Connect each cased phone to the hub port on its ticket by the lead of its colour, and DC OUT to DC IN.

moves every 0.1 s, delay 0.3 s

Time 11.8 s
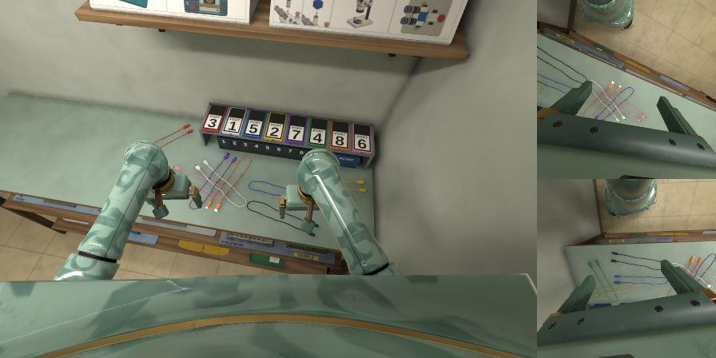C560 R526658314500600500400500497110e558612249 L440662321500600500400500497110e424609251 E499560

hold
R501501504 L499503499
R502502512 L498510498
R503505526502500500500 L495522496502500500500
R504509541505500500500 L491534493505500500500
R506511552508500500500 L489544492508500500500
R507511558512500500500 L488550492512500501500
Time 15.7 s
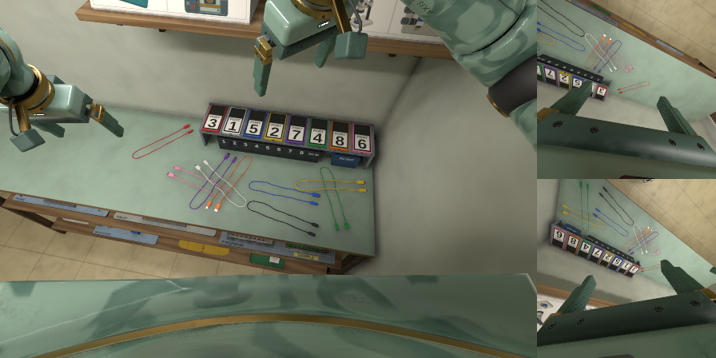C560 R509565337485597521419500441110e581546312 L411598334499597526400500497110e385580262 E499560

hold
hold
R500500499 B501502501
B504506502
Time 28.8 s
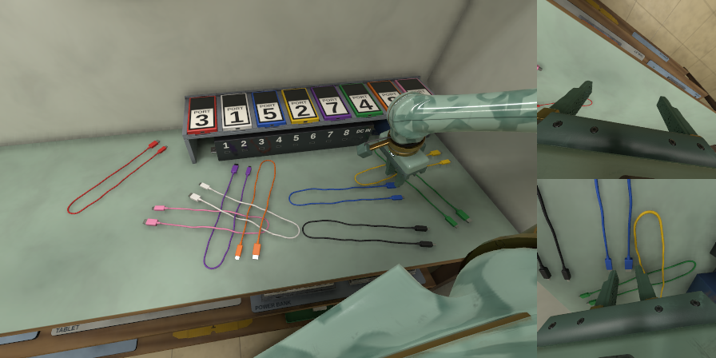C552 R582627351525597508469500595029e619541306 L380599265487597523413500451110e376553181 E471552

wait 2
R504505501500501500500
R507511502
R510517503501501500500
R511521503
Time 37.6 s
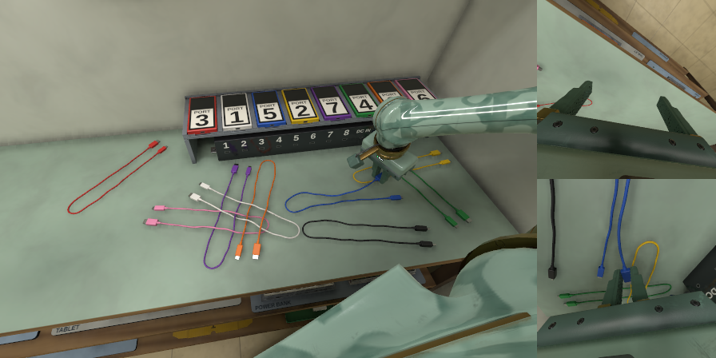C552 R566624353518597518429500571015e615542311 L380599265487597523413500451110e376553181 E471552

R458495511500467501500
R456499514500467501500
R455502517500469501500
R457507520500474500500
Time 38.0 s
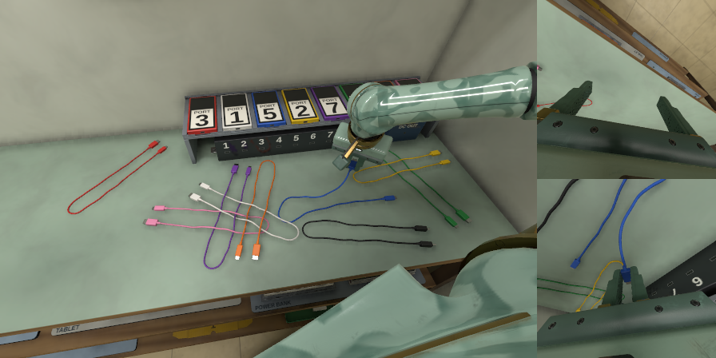C552 R547620357507597524404500527015e607541319 L380600265487597523413500451110e376553181 E471552

R461512523500481500500
R471515523501489501500
R481514520501496501500e477505511
R491510513
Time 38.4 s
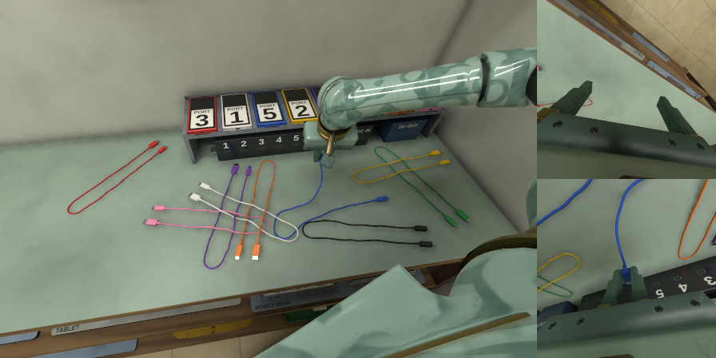C552 R530623364498597525400500490015e593543329 L380600265487597523413500451110e376553181 E471552

R497506507
hold
R501501501500500500500
hold
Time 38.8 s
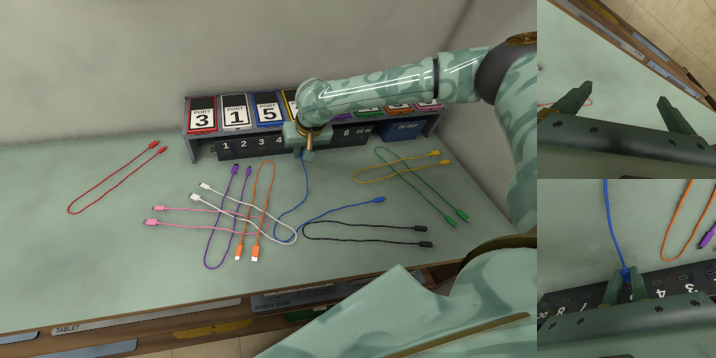C552 R522628371496597525401500484015e586545332 L380600265487597523413500451110e377553181 E471552

hold
R499500502
R499500505
R499501508501499500500
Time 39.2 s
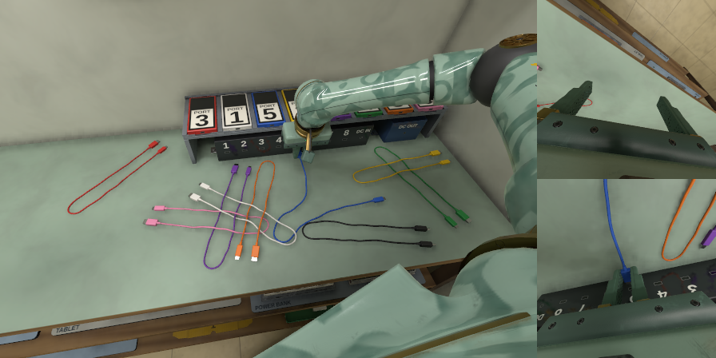C552 R522629372496597525401500484015e585545332 L380600265487597523413500451110e376553181 E471552

R498501510
R498501510501500501500
R499500510502500501500
R499500510
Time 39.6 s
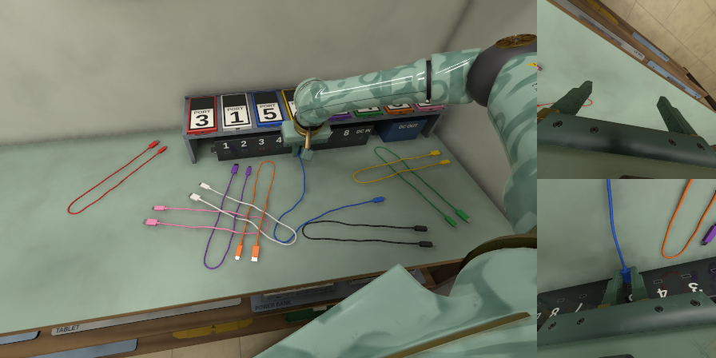C552 R522629375495597526402500483015e583546332 L380600265487597523413500451110e376553181 E471552

R499500511502500500500
R499500512504500500500
R499501513506500501500
R499500510503500501500
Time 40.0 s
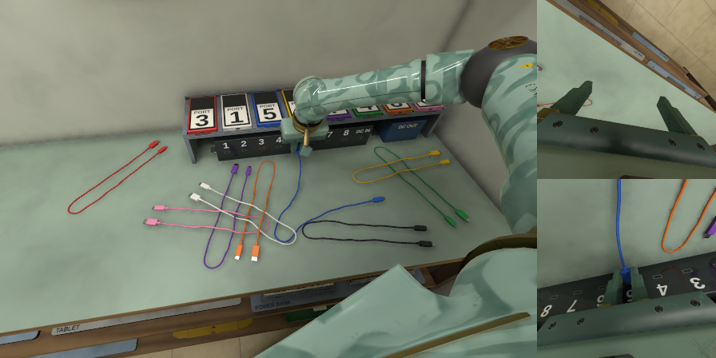C552 R521630378495596526402499482015e582546334 L380600265487597523413500451110e376553182 E471552

R499500509500500500500
R500499506499500500500
R500499503498500500500
R500500502
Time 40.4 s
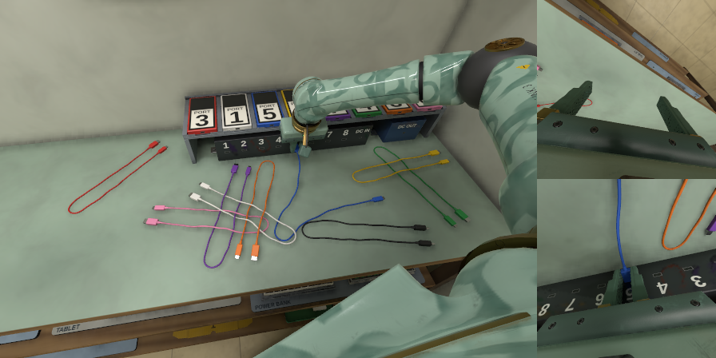C552 R521630380494596527402499483015e581547334 L380599265487597523413500451110e376553182 E471552

hold
hold
R500500500
R501500499
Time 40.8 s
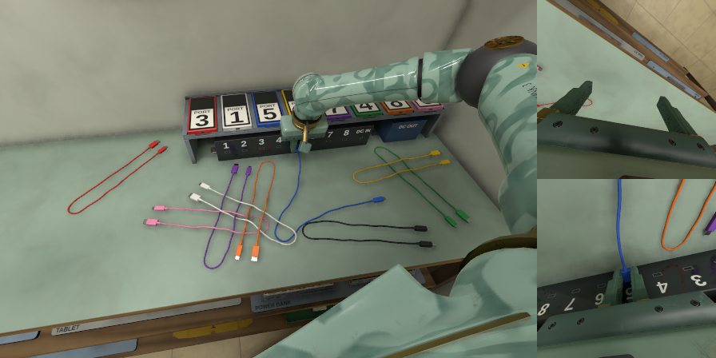C552 R521629379495597524402499483015e582546333 L380600265487597523413500451110e376553181 E471552

R501500498
hold
hold
R500500498500500500511
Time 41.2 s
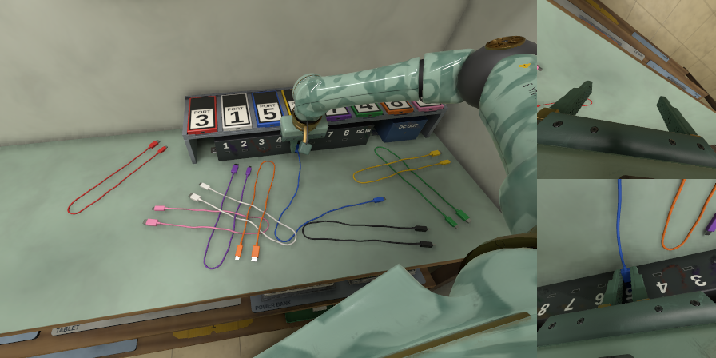C552 R521629378495597525402499483015e582546333 L380600265487597523413500451110e377553181 E471552

hold
hold
hold
R500495500
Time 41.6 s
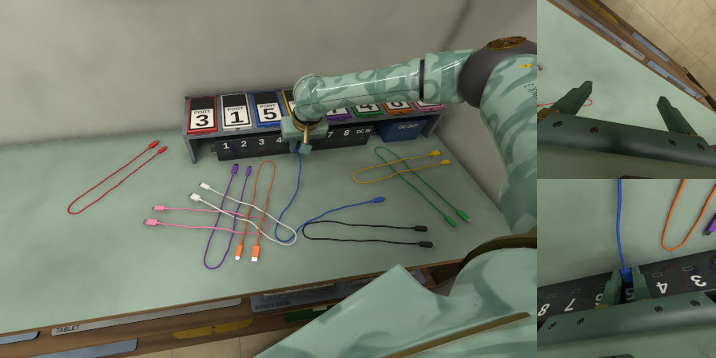C552 R521630378495597525402499483026e582546333 L380600265487597523413500451110e376553181 E471552

R500488499
R500475500
R500459502
R498449507e503476500
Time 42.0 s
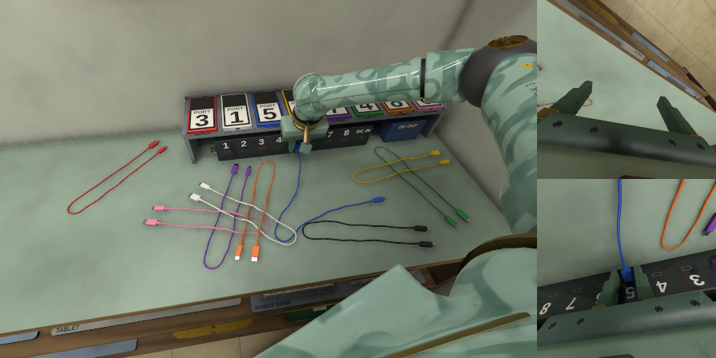C552 R521627378495597525402499483026e583545333 L380600265487597523413500451110e377553181 E471552

R496446513
R495456518
R494476520
R495494517500500499500
